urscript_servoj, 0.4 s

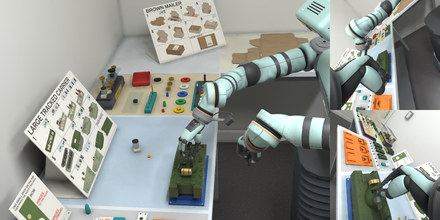R joints 104 1 -53 58 74 -86 62, 565 232 136, 4 4 -100, 78 62 5, 5, tips 13 27 105, 13 52 106, 5 37 62. L joints 71 128 -52 122 164 -67 -31, 392 348 202, 0 0 -100, -52 85 0, 0, tips 17 -37 68, 15 -38 104, 5 -37 63. Torso joints 146. Base. Camera 422 1237 919, 17 -84 -52, -98 -15 -9
servoj([1.8088, 0.0175, -0.9170, 1.0190, 1.2935, -1.4940, 1.0791]) # right
rq_move(241) # right
set_thumb([0.013, 0.027, 0.105]) # right
set_index([0.013, 0.052, 0.106]) # right
set_middle([0.005, 0.037, 0.062]) # right
servoj([1.2352, 2.2287, -0.9113, 2.1264, 2.8624, -1.1656, -0.5496]) # left
rq_move(255) # left
set_thumb([0.017, -0.037, 0.068]) # left
set_index([0.015, -0.038, 0.104]) # left
set_middle([0.005, -0.037, 0.063]) # left
set_torso([0.146])
set_base([0.000, 0.000, 0.0000])

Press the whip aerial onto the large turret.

servoj([1.8290, 0.0212, -0.9019, 1.0157, 1.3136, -1.5160, 1.0797]) # right
set_middle([0.005, 0.037, 0.063]) # right
set_thumb([0.017, -0.038, 0.068]) # left
set_index([0.014, -0.040, 0.105]) # left
set_base([0.000, 0.000, 0.0001])
